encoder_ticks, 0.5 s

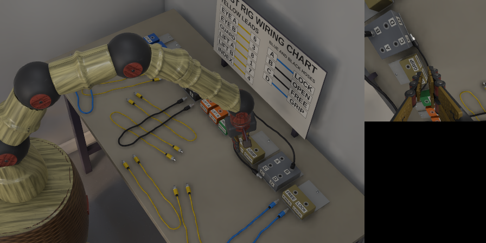R joints -6 34 34 68 16 35 -100, 737 116 107, 15 17 -97, -99 -5 -16, 13. Torso joints 312. Base. Camera 354 -866 1502, 11 62 -78, 99 -17 1
1983,2436,2438,2821,2230,2445,905,13,312,0,0,2048

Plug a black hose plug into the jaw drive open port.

1955,2454,2469,2819,2134,2352,789,13,312,0,0,2048
